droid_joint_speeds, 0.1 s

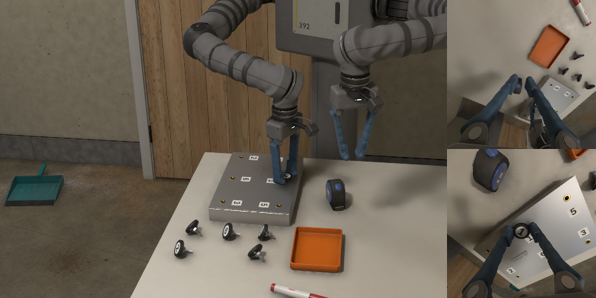R joints 78 -1 -92 79 -134 104 141, 488 116 862, 0 0 -100, 100 -6 0, 38. L joints 105 55 -105 97 -115 105 -127, 541 329 1006, 0 0 -100, 70 -71 0, 18. Camera 1888 979 1776, -71 -54 -45, -58 81 -5

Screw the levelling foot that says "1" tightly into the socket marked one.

[0.11, 0.00, -0.15, 0.00, 0.22, -0.17, -1.04, 0.60, 0.00, 0.00, 0.00, 0.00, 0.00, 0.00, 0.00, 0.86]
